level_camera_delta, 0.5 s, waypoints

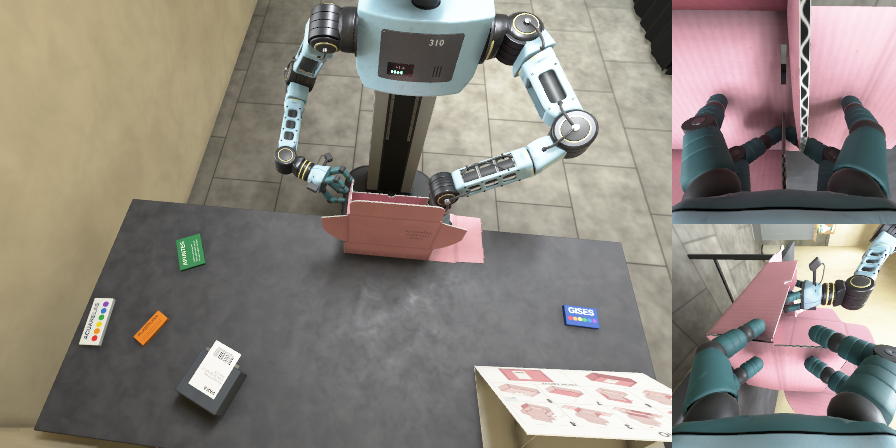R 19 968 625, 89 19 -42, 18 -98 -5, 41, tips 19 -27 130, 19 30 114, -19 29 114, -19 -30 114. L 249 1041 513, -1 99 -10, 99 0 -11, 112, tips 18 67 130, 19 -67 131, -19 -6 125, -19 7 125. Base. Camera 1807, -2 88 47, 100 3 0

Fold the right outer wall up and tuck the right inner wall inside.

R513504497508499545507t499492502i500500500m500501501r500499500 L501508499500500498491t500499501i500503501m500515491r500485491 B500500500
